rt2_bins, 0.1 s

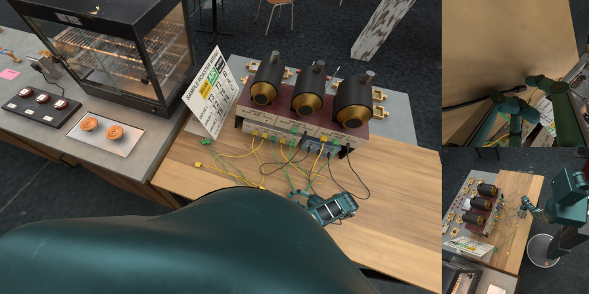R 375 -214 7, 8 69 -72, 8 71 70, 41, tips 0 29 107, 25 14 152, -25 15 153. Base. Head 19 60. Camera 93 22 852, 47 16 -87, 33 -94 0

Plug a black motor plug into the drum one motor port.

0 128 128 128 128 128 128 219 128 128 128 122 124 121 134 124 121 128 128 128 128 128
